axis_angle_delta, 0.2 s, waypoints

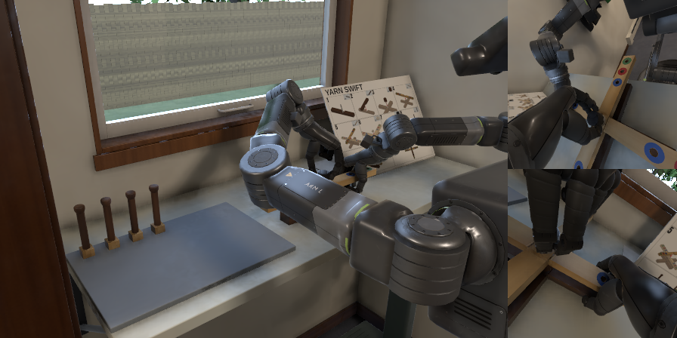R 539 -117 899, -1 18 -98, 99 10 0, 30, tips 15 23 124, 22 68 125, 4 69 125, -12 68 121, -27 65 109. L 529 -12 981, 1 0 -100, 53 84 0, 25, tips 16 -26 124, 24 -66 126, 7 -66 126, -10 -43 56, -22 -42 51. Base. Camera -246 672 1406, 79 -48 -37, -52 -85 -1

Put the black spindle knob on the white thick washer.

right position: 0.0 -0.1 0.0; gripper: 1.5; thumb: 0.2 3.4 -1.2; index: -0.1 -2.1 -0.7; middle: 0.1 -0.9 -0.4; ring: 0.0 -0.4 -0.1; little: 0.0 0.0 0.0
left position: 0.0 -0.1 0.0; rotation: 0.04 0.05 1.00 9.5; gripper: 2.8; thumb: 0.0 0.2 0.0; index: 0.0 -0.1 0.0; middle: 0.0 -0.2 0.0; ring: 0.0 0.0 0.0; little: 0.0 0.0 0.0
base: 0.0 0.0 0.0
